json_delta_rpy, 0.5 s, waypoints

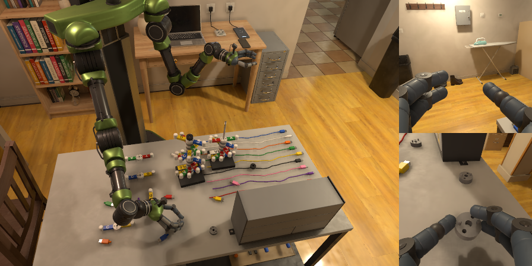R 768 -403 806, 77 40 -51, 56 -80 22, 23, tips 0 -20 145, 12 14 145, -12 25 147. L 571 436 1100, 81 58 -2, 58 -81 -14, 43, tips 0 31 145, 12 -30 146, -12 -30 146. Base. Camera 1125 -756 1837, -42 56 -72, 78 62 2

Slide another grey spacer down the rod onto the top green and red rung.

{"right": {"position": {"x": 12.1, "y": 49.6, "z": 129.1}, "rotation": {"roll": 0.2, "pitch": -0.3, "yaw": -10.4}, "grip": 0.09, "thumb": {"thumb_x": 0.0, "thumb_y": 0.0, "thumb_z": 0.4}, "index": {"index_x": 0.0, "index_y": 5.0, "index_z": 1.0}, "middle": {"middle_x": 0.0, "middle_y": -6.9, "middle_z": -1.0}}, "left": {"position": {"x": -0.2, "y": 0.2, "z": -0.1}, "rotation": {"roll": -0.1, "pitch": 0.0, "yaw": 0.0}, "grip": 0.35, "thumb": {"thumb_x": 0.0, "thumb_y": 0.3, "thumb_z": 0.0}, "index": {"index_x": 0.0, "index_y": 0.4, "index_z": -0.1}, "middle": {"middle_x": 0.0, "middle_y": 0.7, "middle_z": -0.1}}, "base": {"forward": 0.0, "left": 0.1, "turn_left": 0.0}}
